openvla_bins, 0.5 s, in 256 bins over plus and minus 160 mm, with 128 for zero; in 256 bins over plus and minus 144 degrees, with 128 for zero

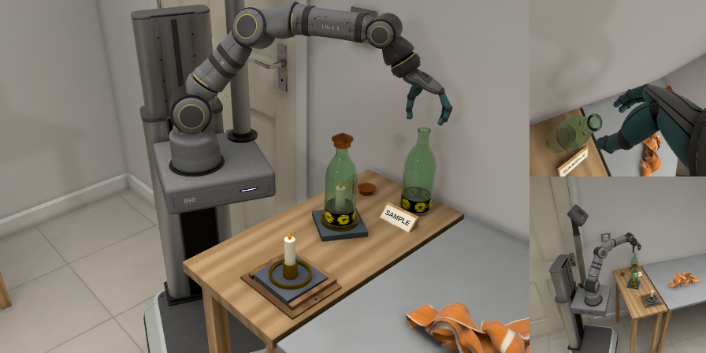R 363 -135 1259, 3 87 49, 90 19 -38, 56, tips 13 5 105, 20 74 105, 5 74 105. Base. Camera 774, -4 -87 -50

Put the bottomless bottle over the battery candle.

129 130 131 128 128 128 178 128 128 128 128 128 128 128 128 128 128 128 128
